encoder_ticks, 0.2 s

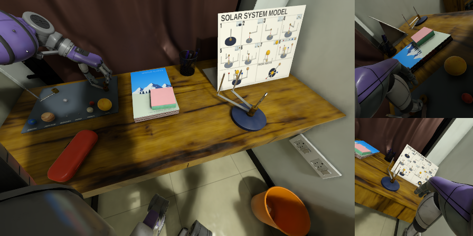R joints 129 111 -83 128 113 -50 -22, 399 -337 200, 21 15 -97, 79 56 26, 96, tips 15 -12 123, 21 106 124, 4 106 125, -13 107 122. L joints 102 92 -79 67 133 -73 -86, 406 559 65, 0 0 -100, -61 79 0, 34, tips 15 -22 124, 23 -71 125, 7 -71 125, -10 -40 66. Torso joints 297. Base. Head 30 55. Camera 182 36 417, 50 29 -82, 50 -87 0
3515,3306,1105,3504,3338,1476,1793,96,15,-12,123,21,106,124,4,106,125,-13,107,122,3206,3092,1147,2815,3562,1213,1066,34,15,-22,124,23,-71,125,7,-71,125,-10,-40,66,297,0,0,2048,2389,2673

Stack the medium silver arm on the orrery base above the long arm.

3515,3306,1105,3504,3338,1476,1793,96,15,-12,123,21,106,124,4,106,125,-13,107,122,3181,3070,1128,2781,3589,1220,1012,34,15,-23,124,23,-71,125,7,-71,125,-10,-40,66,297,0,0,2048,2389,2673
